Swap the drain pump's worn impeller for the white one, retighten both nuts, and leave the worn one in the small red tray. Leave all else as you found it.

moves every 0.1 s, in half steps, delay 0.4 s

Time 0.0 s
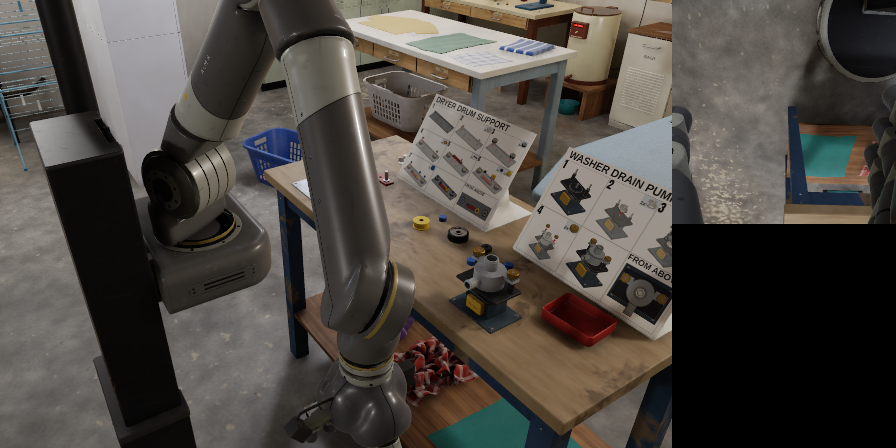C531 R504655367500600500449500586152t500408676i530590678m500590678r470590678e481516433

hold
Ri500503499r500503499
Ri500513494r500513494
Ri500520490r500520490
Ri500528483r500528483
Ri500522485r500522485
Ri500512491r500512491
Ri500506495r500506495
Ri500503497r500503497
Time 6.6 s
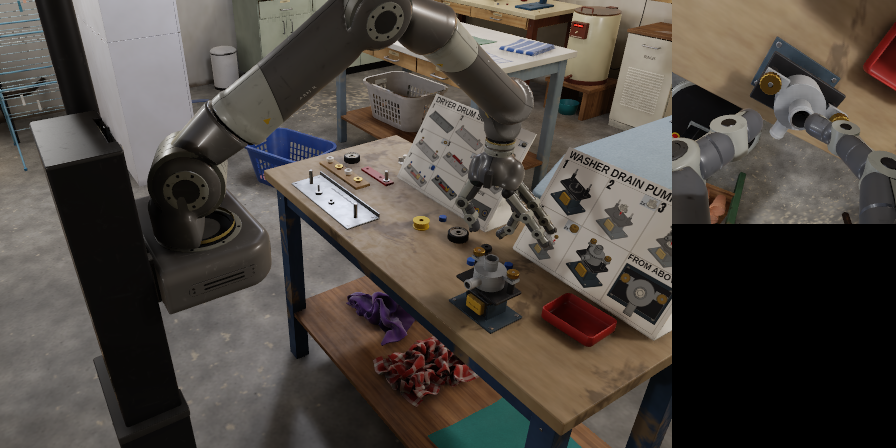C531 R577661522499600499593500463036t500469676i530625657m500528678r470625657e511537476

R500502502
R500498500500500500500
hold
R500502500
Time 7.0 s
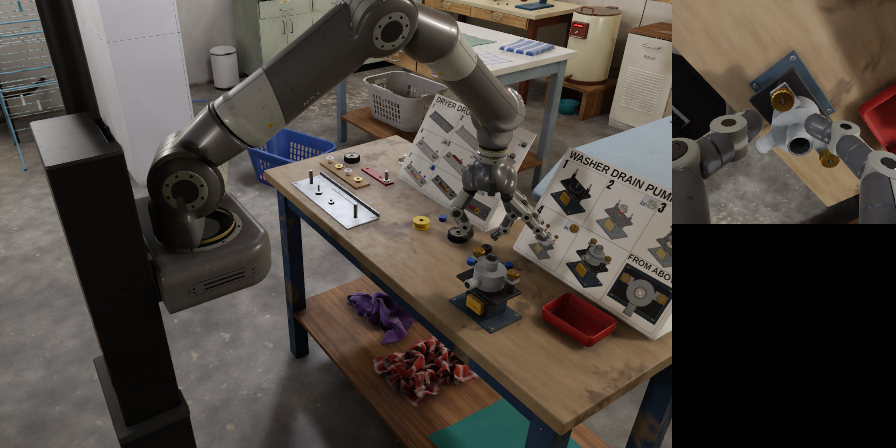C531 R576665525500600500600500490036t500469676i530625657m500528678r470625657e513539476

R500516498
R500532498
R500540498
R500538500
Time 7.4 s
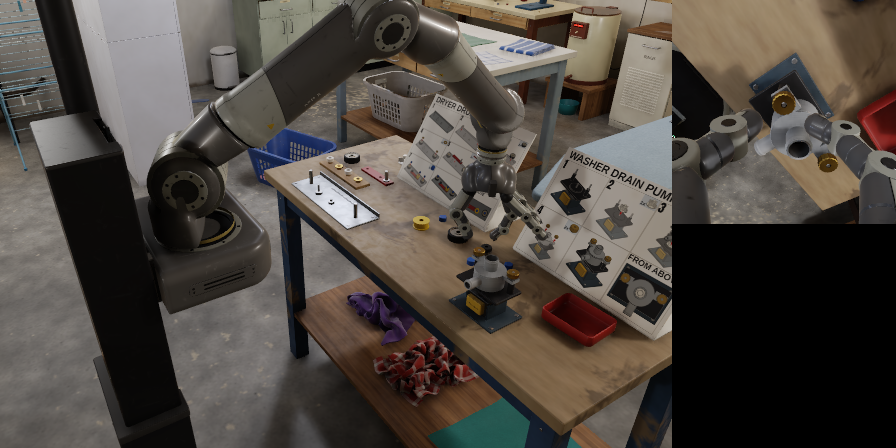C531 R576665525500600500600500491036t500469676i530625657m500528678r470625657e513539476

R500530500
R500520500
R500510500
R500502500
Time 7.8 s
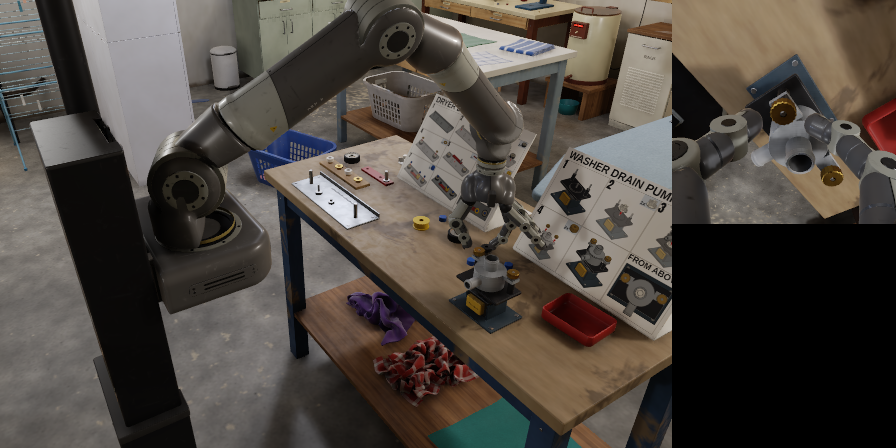C531 R576673525500600500600500491036t500469676i530625657m500528678r470625657e515543477

hold
hold
R500500500t500509500m500492500
R500500500500498500500t500504499i500499501m500494499r500499501
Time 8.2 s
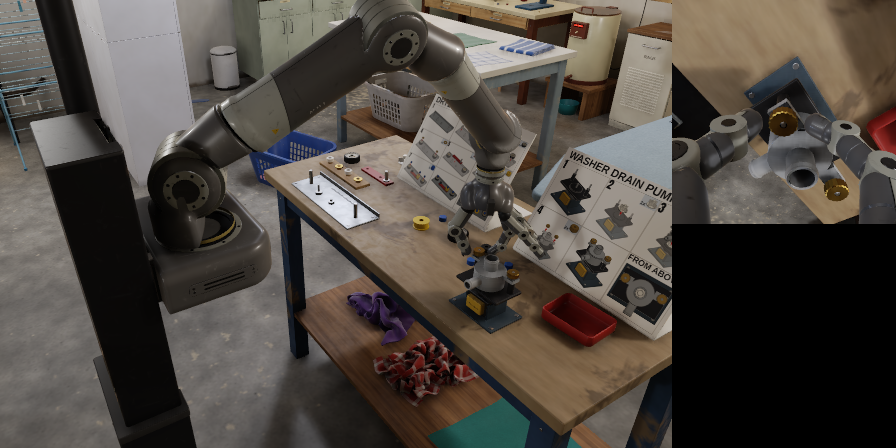C531 R576676525500600500600500491036t500469676i530625657m500528678r470625657e516544477

Rt500516495i500495504m500477492r500495504
R500500500500498500500t500505500i500501500m500495500r500501500
R500500500500498500500t500501500i500501499m500499500r500501499
R500498500500498500500t500514495i500498502m500479492r500498502
R500500500500496500500t500527487i500493506m500459477r500493506
R500500502500492500500t500534482m500451469
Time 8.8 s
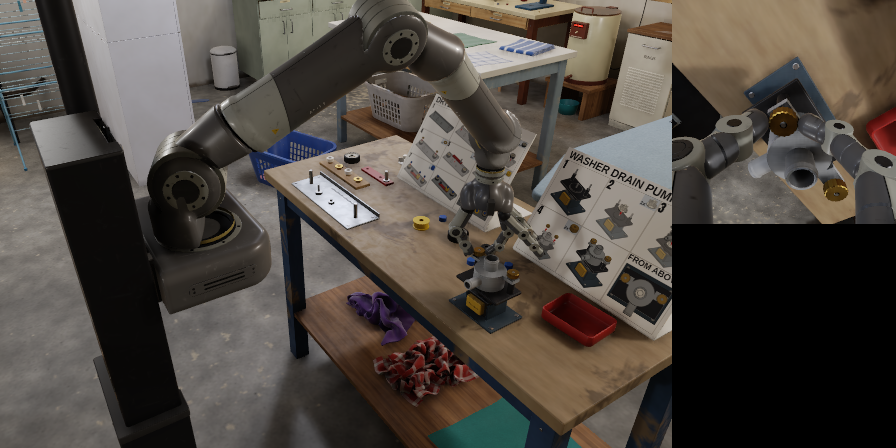C531 R576676525500600500600500492020t500476675i530622659m500520676r470622659e516544477

R500500502500462500500i500492506m500453470r500492506e506506485
R500498502500430500500t500534482i500492506m500452469r500492506
R500498500500418500500t500533483i500492505r500492505
R500500502500416500500i500492505r500492505
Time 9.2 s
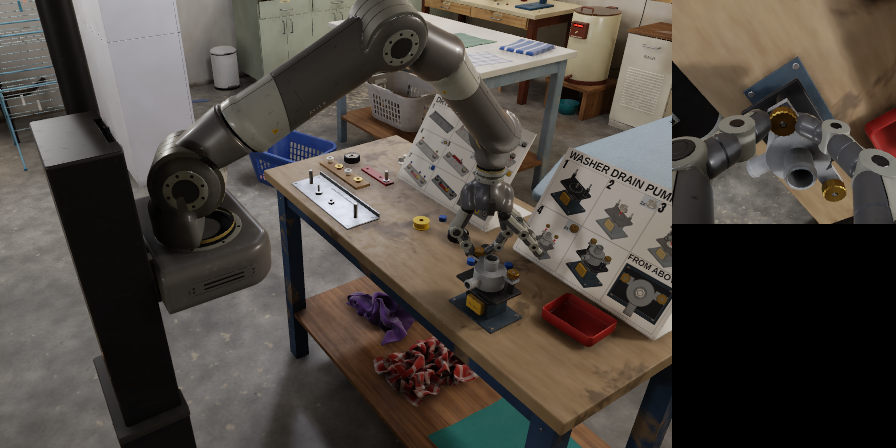C531 R576676525500600500600500495018t500477675i530619662m500519676r470619662e516545477

R500498500500416500500i500492505r500492505
R500498500500422502500i500492505r500492505
R498500500500452502500i500492505r500492505
R498498500500484500500
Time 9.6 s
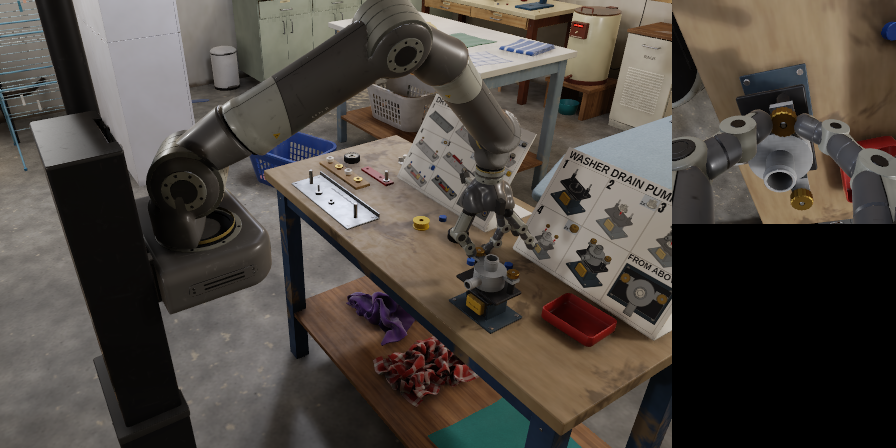C531 R576676525500600500590500544017t500478674i530610668m500519676r470610668e518546473

hold
hold
R498498500500506500500t500518493m500473488e503504496
R498498502500516500500t500499500i500501499m500499500r500501499
